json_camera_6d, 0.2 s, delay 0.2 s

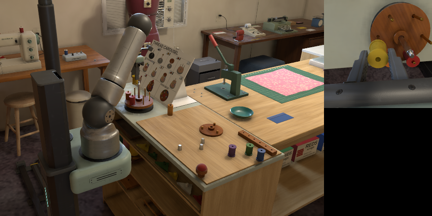R -143 -168 1775, -3 90 44, 52 39 -76, 31. Base. Camera 786, 3 -90 -44
{"arm": {"position": [-0.143, -0.168, 1.775], "rotation": [0.851, -0.209, 0.482, 0.524, 0.388, -0.758], "gripper": 0.031}, "base": [0.000, 0.000, 0.000]}

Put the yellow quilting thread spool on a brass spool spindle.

{"arm": {"position": [-0.146, -0.141, 1.786], "rotation": [0.851, -0.209, 0.482, 0.525, 0.389, -0.758], "gripper": 0.000}, "base": [0.000, 0.000, 0.000]}
